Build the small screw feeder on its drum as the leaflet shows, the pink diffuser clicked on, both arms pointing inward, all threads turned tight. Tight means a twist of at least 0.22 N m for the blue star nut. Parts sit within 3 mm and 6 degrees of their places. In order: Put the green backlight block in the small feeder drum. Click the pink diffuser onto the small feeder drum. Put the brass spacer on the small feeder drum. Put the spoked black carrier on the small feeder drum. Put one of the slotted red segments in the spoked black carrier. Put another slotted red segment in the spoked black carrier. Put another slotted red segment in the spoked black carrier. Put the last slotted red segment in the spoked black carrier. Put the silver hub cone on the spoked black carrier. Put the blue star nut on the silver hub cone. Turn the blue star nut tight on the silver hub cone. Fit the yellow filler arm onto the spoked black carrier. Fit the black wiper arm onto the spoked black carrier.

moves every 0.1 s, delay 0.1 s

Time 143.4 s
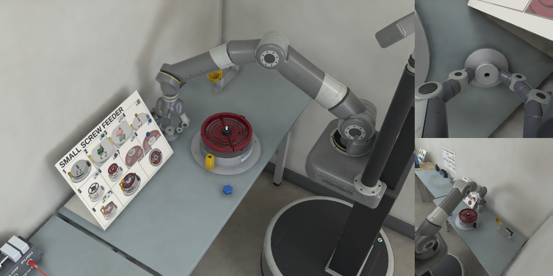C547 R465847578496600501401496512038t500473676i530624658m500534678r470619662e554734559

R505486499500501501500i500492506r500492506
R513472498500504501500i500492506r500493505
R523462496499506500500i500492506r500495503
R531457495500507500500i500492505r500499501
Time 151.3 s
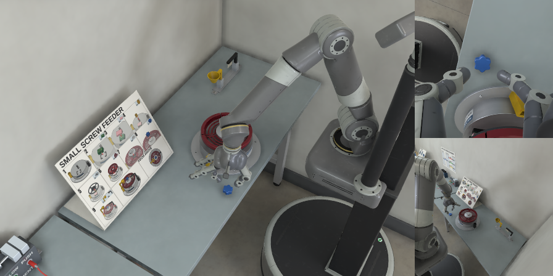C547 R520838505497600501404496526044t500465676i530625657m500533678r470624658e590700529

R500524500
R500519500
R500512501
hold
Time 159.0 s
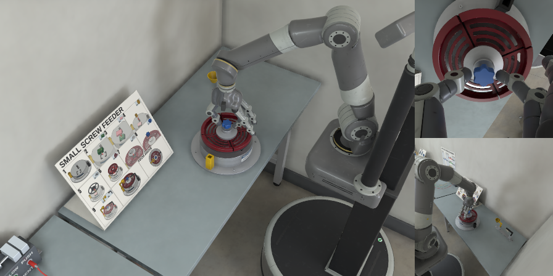C547 R520819559503600500597497476041t500467676i530603672m500531678r470607670e598697535

Ri500512492r500512491
Ri500509493r500509493
Ri500506495
Rr500502498
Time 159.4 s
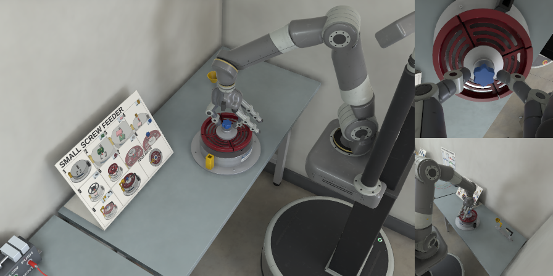C547 R520818559503600500597497476043t500466676i530622659m500532678r470622659e598697535

R500500500500499500500i500504496
R500500499500482500500
R500500500500460500500
R500500500500450500500
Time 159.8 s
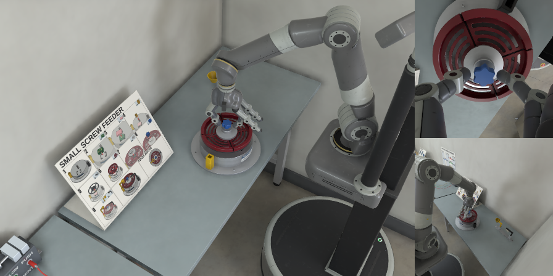C547 R520819559503600500599497488043t500466676i530621660m500532678r470624657e598697535

R500500500500449500500
R500500500500450500500
R500499500500451500500
R500499500500451500500
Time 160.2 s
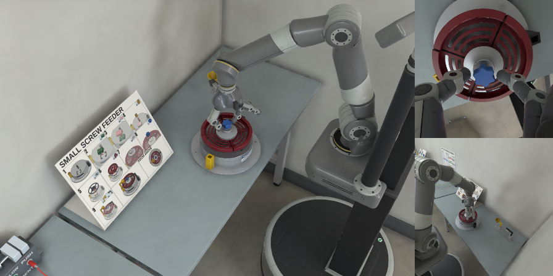C547 R520819559502600502579497561043t500466676i530622660m500532678r470624657e599696537

R501500499500451500500
R501500500500451500500
R500500500500452500500
R500500500500452500500
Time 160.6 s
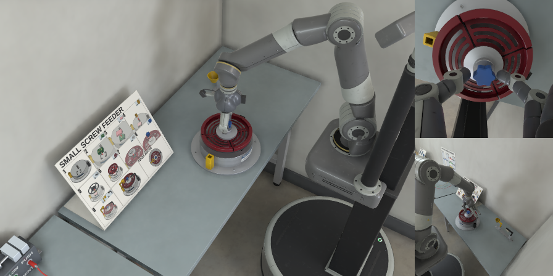C547 R520818559500600504513497599043t500466676i530622660m500532678r470624657e601696538

R500500500500453500500
R500499500500454500500
R500500500500454500500
R501500500500453499500
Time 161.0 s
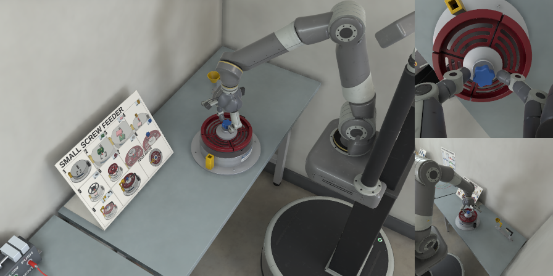C547 R520818559498600503451496587043t500466676i530622660m500532678r470624657e603695539

R501500500500453499500
R500500500500454500500
R500500500500454500500
R500500500500454500500
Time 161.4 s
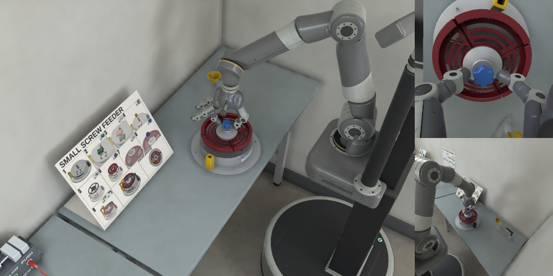C547 R520818559497600501403497522043t500466676i530622660m500532678r470624657e603695541

R500500501500454500500
R500500501500453500500
R500500500500453500500
R500500500500454500500
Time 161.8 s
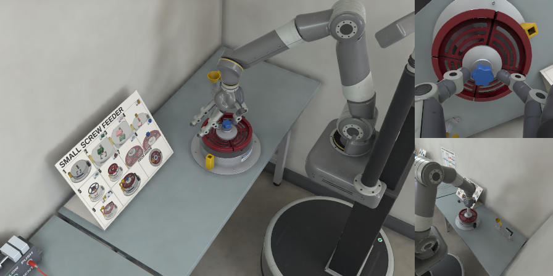C547 R520818559497600498413497451043t500466676i530622660m500532678r470624657e604696543

R500499500500454500500
R500499500500454500500
R500500500500453500500t500505500i500503497m500496500
R500500500500453500500
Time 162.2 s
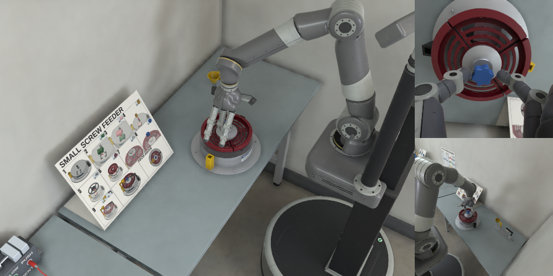C547 R520818559499600497467496406043t500466676i530622660m500532678r470624657e603696546

R500500500500455500500m500496500
R500500500500472500500t500499500m500496500
R500500500m500496500
Rm500496500
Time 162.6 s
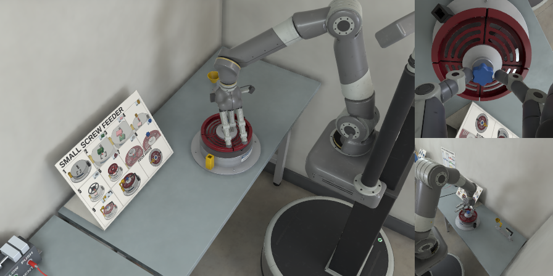C547 R520818559501600497528496404035t500469676i530621661m500528678r470624657e602697548

Rm500496500
Rm500496500
Rt500501500m500500501
Rt500504499i500503497m500495498r500498501
Rt500508498i500499500m500489496r500493506
Rt500512496i500496503m500482493r500493506
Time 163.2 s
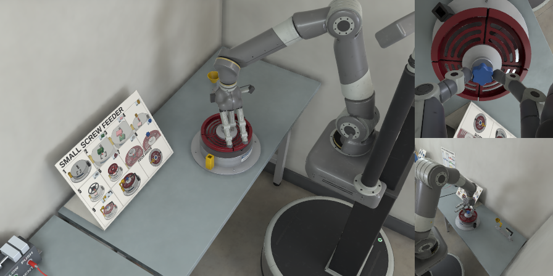C547 R520818559501600497528496404033t500468676i530621661m500524678r470624658e602697548

Rt500511497i500494505r500492506
Rt500512497i500495504m500482494r500492506
Rt500511497i500496502r500492506
Ri500497502r500492505
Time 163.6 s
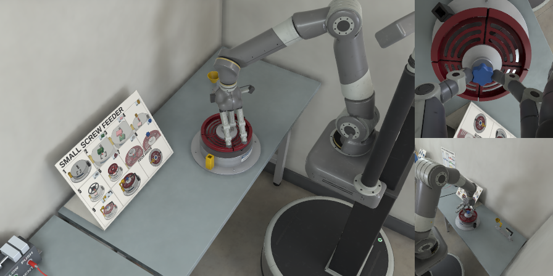C547 R520818559501600497528496404029t500471675i530612667m500522677r470616664e602697548

Ri500498501r500492505
R500500500500511500500i500494504r500492505
R500500500500532500500i500495503r500492505
R500500500500545500500i500495503r500492504
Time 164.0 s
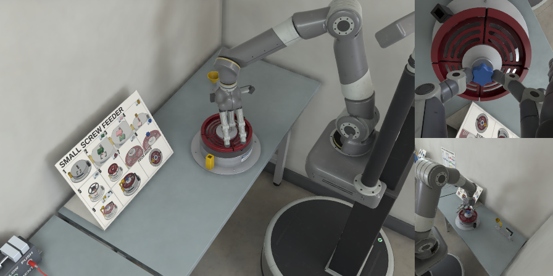C547 R520818559501600496521496402028t500471675i530608670m500522677r470605671e602697548

R500500500500547500500
R501500500500547500500
R501500500500547500500i500498501r500497501
R501500500500546500500
